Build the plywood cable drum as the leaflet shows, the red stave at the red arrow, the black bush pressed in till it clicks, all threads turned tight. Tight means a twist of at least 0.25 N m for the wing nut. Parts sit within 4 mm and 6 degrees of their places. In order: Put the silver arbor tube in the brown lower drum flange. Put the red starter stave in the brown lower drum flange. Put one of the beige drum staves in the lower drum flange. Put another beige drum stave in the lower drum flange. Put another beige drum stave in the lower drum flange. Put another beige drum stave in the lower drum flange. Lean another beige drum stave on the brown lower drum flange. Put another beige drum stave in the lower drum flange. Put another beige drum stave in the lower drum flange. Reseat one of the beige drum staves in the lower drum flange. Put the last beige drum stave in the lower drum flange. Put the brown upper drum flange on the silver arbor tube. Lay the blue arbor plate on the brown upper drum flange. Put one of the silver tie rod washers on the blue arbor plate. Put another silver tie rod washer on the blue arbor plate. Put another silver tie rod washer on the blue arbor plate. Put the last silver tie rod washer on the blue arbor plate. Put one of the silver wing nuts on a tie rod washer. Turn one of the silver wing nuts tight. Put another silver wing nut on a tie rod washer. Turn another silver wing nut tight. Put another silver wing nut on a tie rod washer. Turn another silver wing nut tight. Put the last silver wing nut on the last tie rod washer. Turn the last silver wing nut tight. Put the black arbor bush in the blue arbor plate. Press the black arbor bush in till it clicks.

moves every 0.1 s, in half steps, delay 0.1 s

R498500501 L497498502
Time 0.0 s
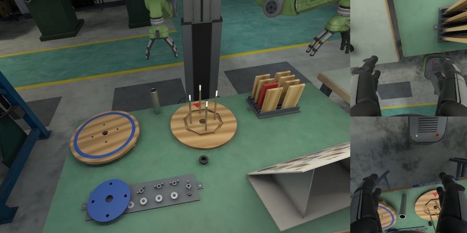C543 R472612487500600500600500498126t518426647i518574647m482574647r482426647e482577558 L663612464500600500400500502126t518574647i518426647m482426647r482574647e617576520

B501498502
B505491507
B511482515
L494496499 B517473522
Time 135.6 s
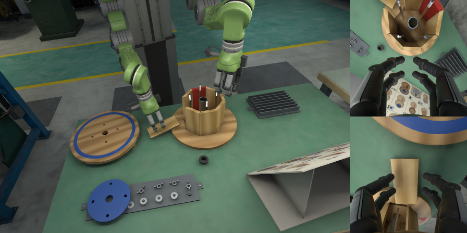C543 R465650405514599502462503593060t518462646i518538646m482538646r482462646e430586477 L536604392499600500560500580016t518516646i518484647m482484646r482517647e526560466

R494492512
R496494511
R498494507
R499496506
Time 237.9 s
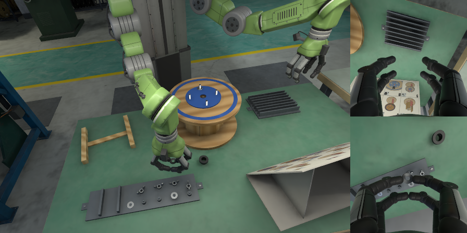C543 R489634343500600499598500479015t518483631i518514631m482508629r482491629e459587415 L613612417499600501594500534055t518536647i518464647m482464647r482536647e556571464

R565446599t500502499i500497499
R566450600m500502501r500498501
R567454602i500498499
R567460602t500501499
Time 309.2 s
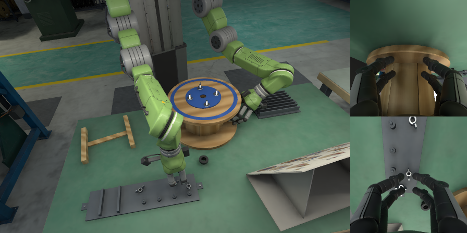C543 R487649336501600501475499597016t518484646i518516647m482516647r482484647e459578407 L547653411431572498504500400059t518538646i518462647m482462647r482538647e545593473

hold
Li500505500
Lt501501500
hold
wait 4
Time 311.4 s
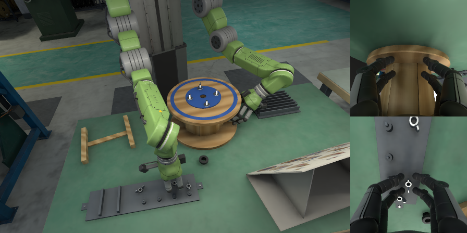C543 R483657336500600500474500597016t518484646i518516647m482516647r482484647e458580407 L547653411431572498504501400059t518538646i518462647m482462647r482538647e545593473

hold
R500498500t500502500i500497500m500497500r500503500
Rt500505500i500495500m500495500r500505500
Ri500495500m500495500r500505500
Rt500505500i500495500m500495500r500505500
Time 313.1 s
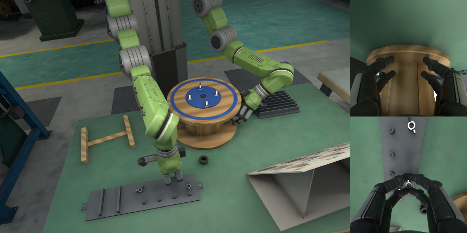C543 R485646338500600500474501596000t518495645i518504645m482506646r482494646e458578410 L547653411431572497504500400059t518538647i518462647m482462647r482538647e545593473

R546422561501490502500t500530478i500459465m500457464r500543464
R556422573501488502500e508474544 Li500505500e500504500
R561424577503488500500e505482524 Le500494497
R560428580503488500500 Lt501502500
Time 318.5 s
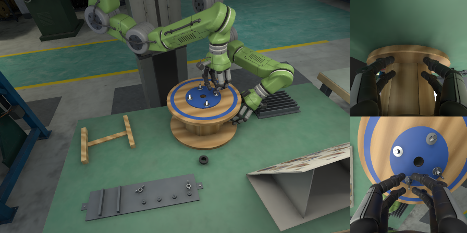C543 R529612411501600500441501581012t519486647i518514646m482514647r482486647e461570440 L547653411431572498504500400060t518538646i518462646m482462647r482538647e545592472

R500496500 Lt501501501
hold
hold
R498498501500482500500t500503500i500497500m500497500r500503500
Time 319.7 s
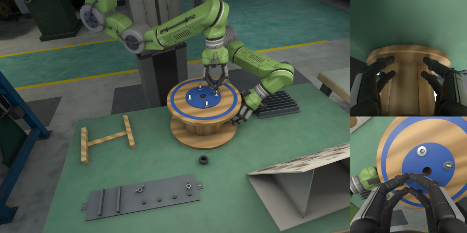C543 R530610412510599490400510501000t519495646i518506647m482505647r482495647e454572443 L547653411431572498504501400059t519538646i518462647m482462647r482538647e546592472

R498498507471422495500t500504499i500494498m500493498r500507498
R499496506468430494500t500503498i500495497m500494497r500506497 Li500501500
R498498507465436494500t500503498i500496498m500495497r500505497
R499496506466446495500
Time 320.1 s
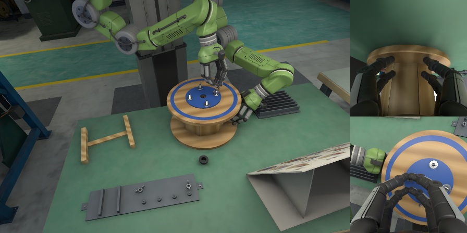C543 R530609413523594475415507448000t519494647i518507647m482506647r482494647e445574447 L547653411431572498504500400059t519538646i518462647m482462647r482538647e546592472

R498498504472456496500i500495498m500494497r500506497
R500500503483474498500
hold
Rm500495498r500505498
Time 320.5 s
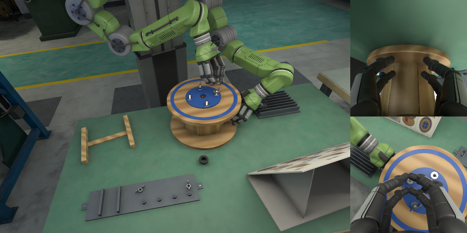C543 R530609414530590468427500431000t519494646i518507647m482506647r482494647e439575448 L547653411431572497504500400060t519538646i518462646m482462647r482538647e545592472

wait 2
Ri500496498
R499506498 Li500501501
R499516498t500503498 Lt500501501
R500524500
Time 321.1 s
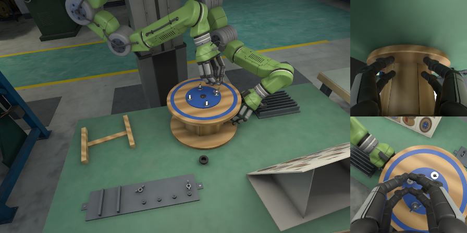C543 R530610414530590468427500431000t519494646i518507647m482506647r482494647e439576448 L547653411431572497504500400060t519538646i518462646m482462647r482538647e545592472

R500524500m500496497
R510518503r500504497
R529508508
R540502507r500504498
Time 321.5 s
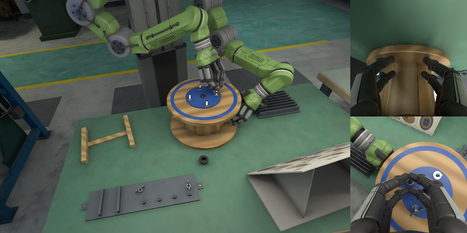C543 R531614414530590468427500432000t519494646i518507646m482507646r482494646e441577447 L547653411431572497504500400059t518538647i518462647m482462647r482538647e545592473

R541498494t500502499
R529500475
R515500461m500496499 Lt501501500
R497498452r500504498 Lt501501500i500500501
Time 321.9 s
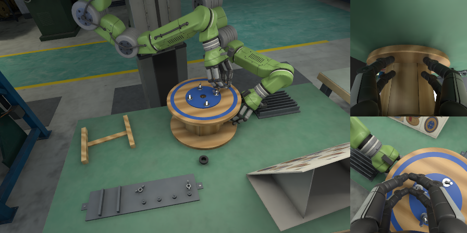C543 R538614412529590468427500432000t519494646i518507646m482506645r482494646e447577446 L547653411431572497504500400059t518538647i518463647m482462647r482538647e545592473

R480498450m500497499
R464504459 Li500499500
R453506475
R452504496m500499500r500505498 Li500499500
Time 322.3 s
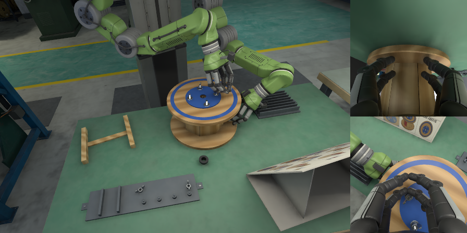C543 R534614403530590469427500432000t519494646i518507646m482504645r482492646e443577447 L547653411431572498504501400059t518538647i518462647m482462647r482538647e545592472

R459500516m500499499 Lt501501500
R473502531
R488504544 Lt501502500
R507506550
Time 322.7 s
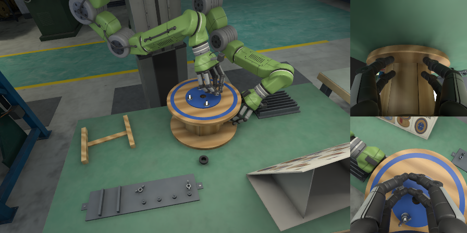C543 R527614407530590468427500432000t519494646i518507646m482506645r482495645e437577449 L547653411431572497504500400060t518538646i518462646m482462647r482538647e546592472

R527504545i500497498m500497499r500501499
R543500530
R550498513 Li500500501
R545498493
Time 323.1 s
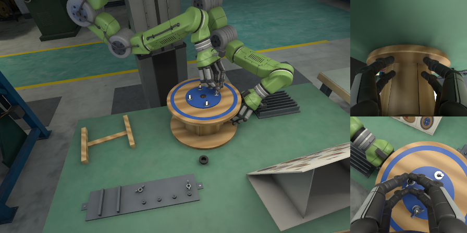C543 R533614415530590468427500432000t519494646i518507646m482508646r482494645e443577447 L547653411431572497504500400060t519538646i518462646m482462647r482538647e545592472

R535498476
R517500462 Lt501501501
R498500454
R479502453
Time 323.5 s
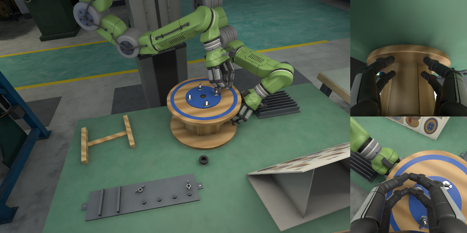C543 R539614410530590469427500432000t519494646i518507646m482504644r482492646e448577446 L547653411431572497504500400060t519539647i518463646m482462647r482538647e545592472

R463504461 Li500499501
R452506473
R451506492m500501500
R460502513 Lt500501500
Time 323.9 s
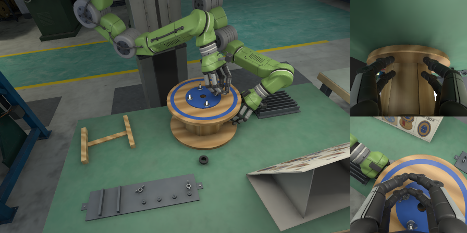C543 R532614403530590469427500431000t519494646i518507646m482505645r482491646e441578448 L547653411431572497504500400059t519538647i518462647m482462647r482538647e546592472

R471502532
R488504544
R506506548i500496499
R525504543
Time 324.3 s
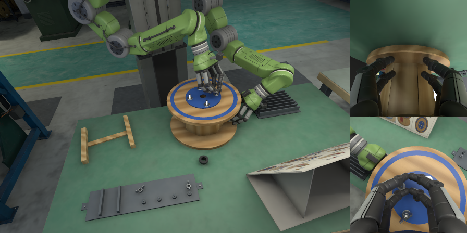C543 R528614409530590468427500432000t519494646i518507646m482508645r482495644e437577449 L547653411431572498504501400059t518538647i518462647m482462647r482538647e546592472

R540502533
R548500517
R545500496
R533500477r500501500
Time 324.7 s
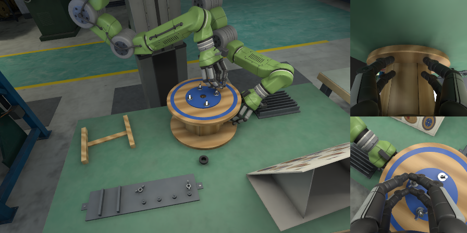C543 R535614415529590468427500432000t519494646i518507646m482509646r482495645e445578447 L547653411431572498504501400059t518538647i518462647m482462647r482538647e546592472

R518498464
R499498456m500497499 Lt501501501
R482502453
R464504459
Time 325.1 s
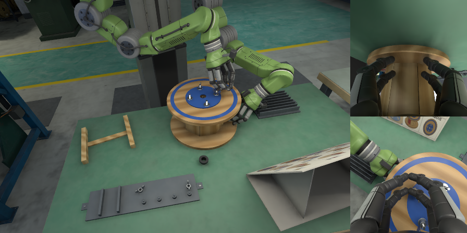C543 R538614408530590468427500432000t519494646i518507646m482504644r482491646e447578446 L547653411431572498504501400059t518538647i518462647m482462647r482538647e546592472

R454506472m500502501 Lt501501500
R451506492
R458502511
R471502527
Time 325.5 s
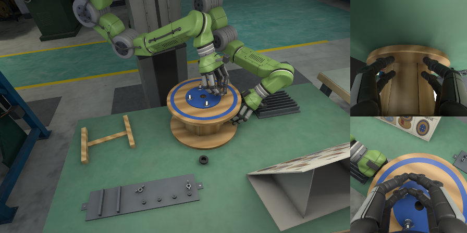C543 R530614404530590468427501432000t519494646i518507646m482505644r482491646e440578448 L547653411431572498504500400059t518538647i518462647m482462647r482538647e546592472

R486504541
R503506548
R522504546m500497499
R538502534
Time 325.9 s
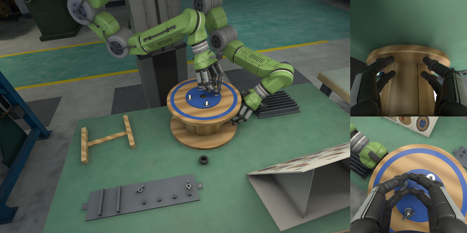C543 R528614411530590468427500432000t519494646i518507646m482508645r482496645e438578448 L547653411431572498504500400059t518538647i518462647m482462647r482538647e546592472

R548500517
R546500498
R536500481
R519500466
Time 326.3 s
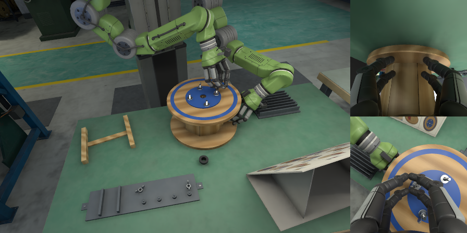C543 R537615414529590468427500432000t519494646i518507646m482508645r482494645e446578446 L547653411431572498504500400059t519538647i518462647m482462647r482538647e546592472

R501498454 Li500499500
R482500453 Li500499500
R466504458 Lt501501500
R455506471
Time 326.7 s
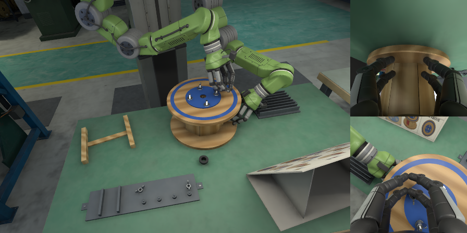C543 R537614406530590469427500432000t519494646i518507646m482503643r482491646e446578446 L547653411431572497504500400060t519538647i518462646m482462647r482538647e545592473

R452506489m500502501
R458502511
R468500527
R485502539
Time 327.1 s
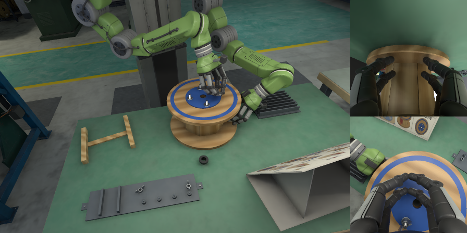C543 R528614404530590468427500432000t519494646i518507646m482505644r482492646e438578449 L547653411431572497504500400060t519538646i518462646m482462647r482538647e545592473

R503504548 Li500500501
R522504546
R538504537e528494491
R538500524
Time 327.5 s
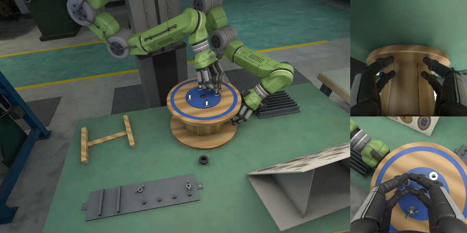C543 R530615413530590468427500432000t519494646i518507646m482508645r482496645e440578448 L547653411431572497504500400060t519538646i518462646m482462647r482538647e546592472

R523498510
Ri500497499
hold
Rm500496499 Lt500502501
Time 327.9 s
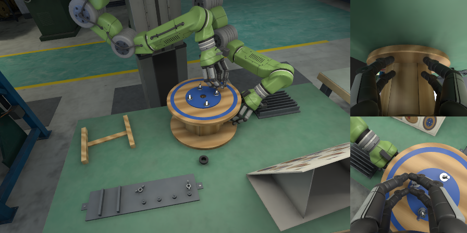C543 R534615415530590468427500432000t519494646i518507646m482508645r482494645e442577447 L547653411431572498504500400060t519538646i518462646m482462647r482538647e546591472

Rm500496499 Li500500501
R498502497502500503500
R485504486512500513500r500502499
R475506477523500523500m500496499
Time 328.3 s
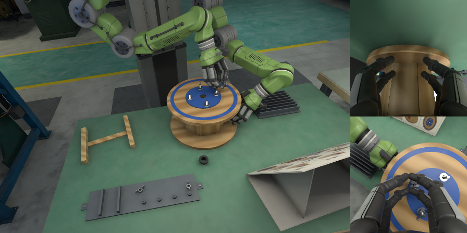C543 R533615415528591470427500431000t519494646i518507646m482507646r482494645e443577447 L547653411431572497504500400060t518538647i518462647m482462647r482538647e546591472

R483508478533500530500e561480481 Le500504500
R499512486537500535500e583478470 Le500506500
R507512492530500530500
R506510495521500521500 Li500499501
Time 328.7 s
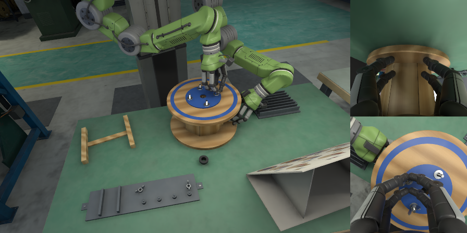C543 R530617412507599492427500431000t519494646i518507646m482507646r482494645e457572442 L547653411431572497504500400059t518538647i518462647m482462647r482538647e546592472

R503506498511500512500
R499504498504508502500r500503499 Lt501502500
R497502500502550499500
R498502501500596500500
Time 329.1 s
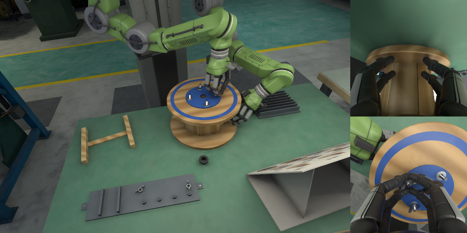C543 R530619411500600499423500436000t519494646i518507646m482507646r482494645e460571440 L547653411431572498504501400059t518538647i518462647m482462647r482538647e546592472

R500500500499618498500
R500500500499622498500
R500500500500624500500
R500500500502624499500
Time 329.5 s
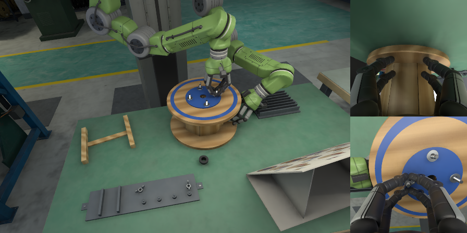C543 R530619411501600499401501515000t519494646i518507646m482507646r482494645e461576440 L547653411431572498504501400059t518538647i518462647m482462647r482538647e546592472

R500500500502624499500
R500500500500620500500i500496498e506514498
R500500500500600500500 Lt501502500
R500500500500578500500
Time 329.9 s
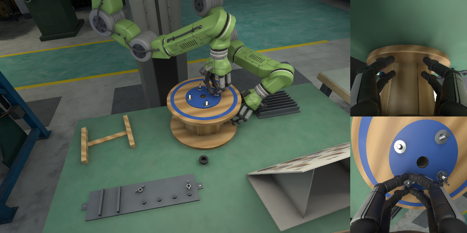C543 R530619411500600499447501585000t519494646i518507646m482507646r482494645e462580439 L547653411431572498504501400059t518538647i518462647m482462647r482538647e546592472

R499500498500566500500 Li500499500
R499500498502564499500
R499500498502564499500
R500500500500560500500
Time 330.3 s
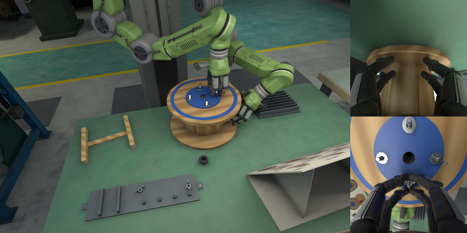C543 R530619411501600499494501600000t519494646i518507646m482507646r482494645e463582439 L547653411431572498504501400060t518538646i518462646m482462647r482538647e546592472

R500500500500538500500i500497499r500502499
R499498498500514500500
R499500498
hold
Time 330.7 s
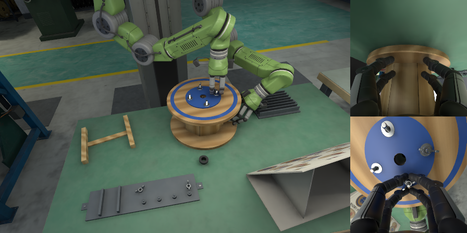C543 R530619411500600499517501599000t519494646i518507646m482507646r482495645e463583439 L547653411431572498504500400060t518538646i518462646m482462647r482538647e545592472

R500500500500504500500m500497498
R500500500500526500500r500501499e502498499 Lt501501501
R500500500500550500500e497490502 Li500499501e500502500
R500500500500564500500e497490500
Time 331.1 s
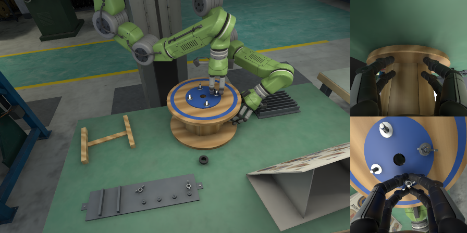C543 R530619411500600499528501596000t519494646i518507646m482508646r482495645e463582439 L547653411431572497504500400060t518538646i518462646m482462647r482538647e545592472

R499500498502562499500e496490501 Li500500501e500504500
R499500498500540497500
hold
R500500500500504500500
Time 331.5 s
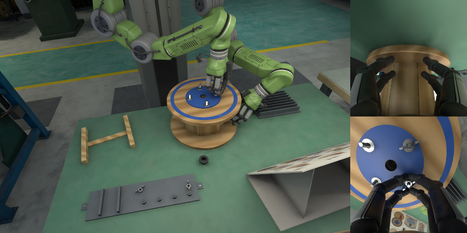C543 R530619411501600499559500581000t519494646i518506646m482508645r482495645e462581439 L547653411431572497504500400059t518538647i518462647m482462647r482538647e545592473

hold
hold
R499500498500524500500t500502499e498490501 Lt501502500e500504500
R499500498500548500500e497486502 Le500506500
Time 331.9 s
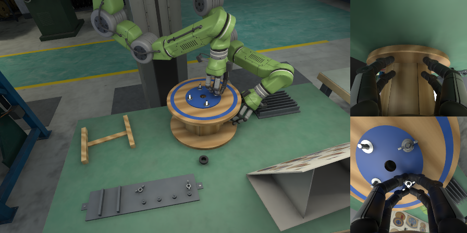C543 R530619411501600499560500580000t519494646i518506646m482508645r482495645e462580439 L547653411431572497504500400059t518538647i518462647m482462647r482538647e545592473

R499498498500560500500i500498499
R500498500500556500500e498496501 Le498504501
R500500500500538500500
hold
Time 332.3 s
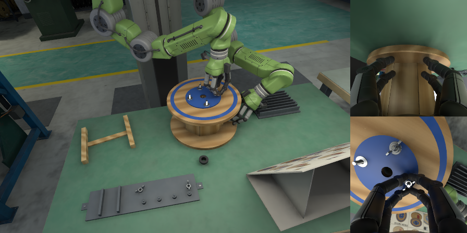C543 R530619411500600499585500552000t519493646i518506646m482508645r482495645e462579439 L547653411431572498504500400060t518538647i518462647m482462647r482538647e545593473

Rm500497499
hold
R499500498499506498500
R499500498499522498500
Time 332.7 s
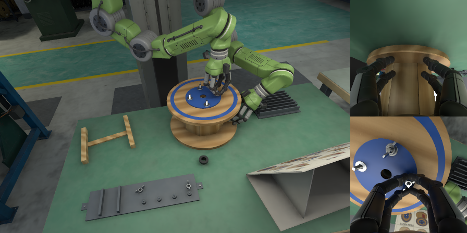C543 R530619411500600499587500549000t519493646i518506646m482508646r482495645e462579440 L547653411431572498504500400060t518538647i518462647m482462647r482538647e545593473

R499500498500538500500i500499499
R499500498500546500500
R499500498500546500500 Li500499501
R499498498500530500500r500499500
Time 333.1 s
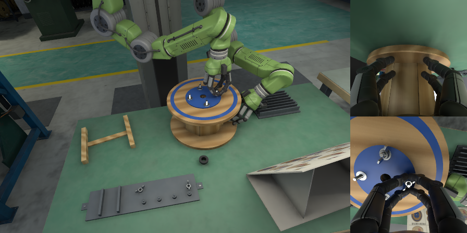C543 R530619411500600499597500523000t519493646i518506645m482508646r482496644e463580439 L547653411431572498504500400060t519538647i518462647m482462647r482538647e545593473

Rt500502498r500499500
R499500498500506500500
Rt500502499
hold
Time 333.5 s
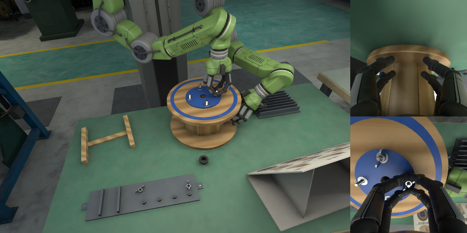C543 R530619411500600499598500519000t519493645i518506645m482508646r482496644e463580439 L547653411431572498504500400060t519538647i518462647m482462647r482538647e545593473

R499498498500496500500t500502499
R499498498500454500500t500498499i500503500m500501499r500495501
R499496498500418500500t500492500i500510501m500508500r500488502
R500478500500436500500t500488501i500513501m500513501r500484502
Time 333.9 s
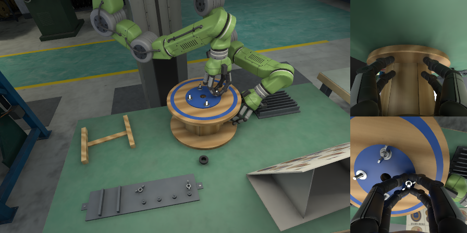C543 R530618411500600499588500548003t519490645i518509645m482510645r482491645e462579439 L547653411431572498504500400060t519538646i518462647m482462647r482538647e545593472

R497462500500474500500r500488501 Lt501501501
R494452495500494500500t500496501i500505501m500505501r500495501
R486456485500492500500
R470470467500482500500t500501500i500499500m500499500r500502500
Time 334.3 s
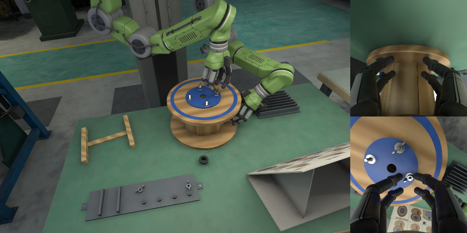C543 R529610410501600499580500560022t519481646i518519647m482520647r482480647e462573439 L547653411431572497504500400059t519537647i518462647m482462647r482538647e545593473

R452490446501474502500t500502500m500498500
R434506427501464502500i500498500m500498500r500502500 Lt501502500
R424516412500456500500m500498500
R416524406498450501500r500501500
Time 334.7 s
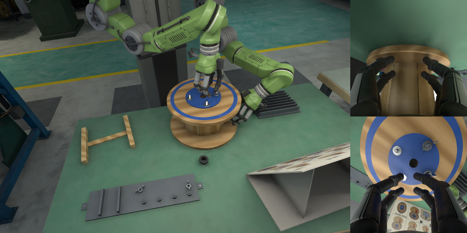C543 R516610396501600500562499578018t519483646i518517647m482518647r482482647e456571438 L547653411431572498504500400059t519538647i518462647m482462647r482538647e545593473

R412528404498448501500m500499500r500501500
R413530405498450501500m500499500r500501500
R415532404498450501500t500501500
R414536402497446502500i500499500m500499500r500501500
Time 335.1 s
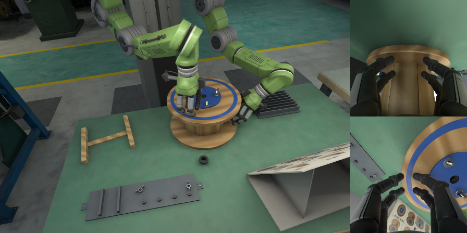C543 R498616376501600501529499596018t519483646i518517647m482517646r482483647e453571435 L547653411431572498504500400059t519538647i518462647m482462647r482538647e545593473

R413542405497444502500 Li500499500
R414546410498444501500
R414550410497444500500
R415552411496444501500
